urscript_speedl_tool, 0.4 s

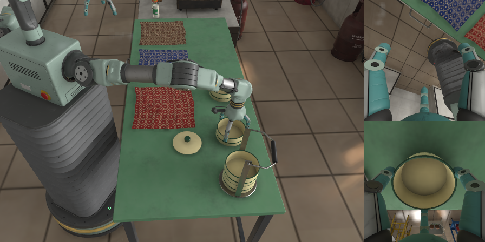R 236 989 856, -1 100 0, 46 0 89, 126, tips 0 -72 148, 61 35 148, -61 35 147. L -404 706 1409, 0 100 0, 90 0 -44, 142, tips 0 82 147, 71 -41 147, -71 -41 147. Base. Camera 1847, 1 74 67, 100 -1 0

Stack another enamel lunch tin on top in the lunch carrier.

speedl(in_tool([0.022, -0.035, -0.103, -0.01, -0.01, 0.02]), a=5) # right
rq_move(55) # right
set_thumb([0.000, 0.000, 0.000]) # right
set_index([0.000, 0.000, 0.000]) # right
set_middle([0.000, 0.000, 0.000]) # right
speedl(in_tool([0.001, 0.001, 0.000, 0.00, 0.00, 0.00]), a=5) # left
rq_move(0) # left
set_thumb([0.000, 0.000, 0.000]) # left
set_index([0.000, 0.000, 0.000]) # left
set_middle([0.000, 0.000, 0.000]) # left
set_base([0.000, 0.000, 0.000])
